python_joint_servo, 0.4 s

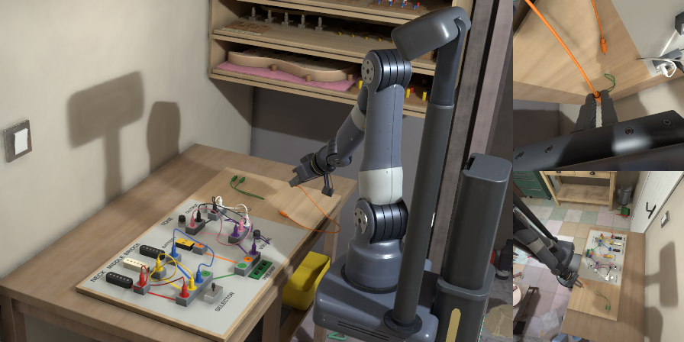R joints 44 15 127 114 15 51, 382 -236 129, 65 -29 -70, 40 92 -1, 11. Torso joints 508. Base. Camera -272 1505 1035, 37 -82 -43, -90 -43 5
arm.servo_j([0.769, 0.268, 2.225, 1.982, 0.270, 0.884])
arm.gripper.move(0.011)
torso.move(0.508)
base.move(0.000, 0.000, 0.000)

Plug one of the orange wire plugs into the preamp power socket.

arm.servo_j([0.705, 0.116, 2.220, 1.396, 0.181, 1.417])
arm.gripper.move(0.000)
